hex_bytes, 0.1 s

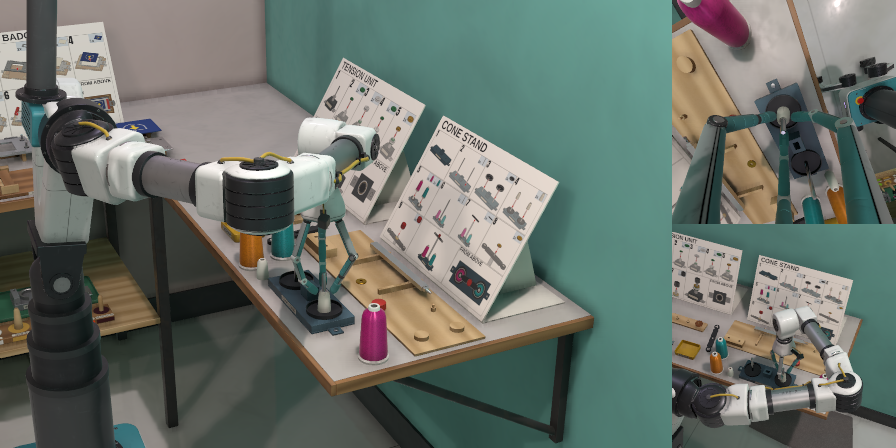R -24 964 1838, 1 100 0, -89 1 46, 26, tips 0 -20 199, 16 10 199, -17 10 199. Base. Camera 1037, 0 41 91, 100 0 0

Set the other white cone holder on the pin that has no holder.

7C28757677FE80083BD0F80080080080D802800800800800800800800
